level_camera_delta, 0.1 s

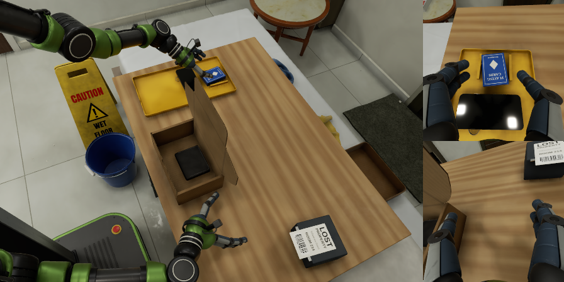R 79 850 271, 69 53 49, 49 17 -86, 126, tips 0 -75 146, 12 74 147, -12 74 147. L 8 868 903, 66 67 34, 37 10 -92, 84, tips 0 51 146, 12 -50 147, -12 -50 146. Base. Camera 1775, 3 85 53, 100 -4 0

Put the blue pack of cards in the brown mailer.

R500500500500500500500 L504501503501500500501t500500500i500500500m500500500 B500500500
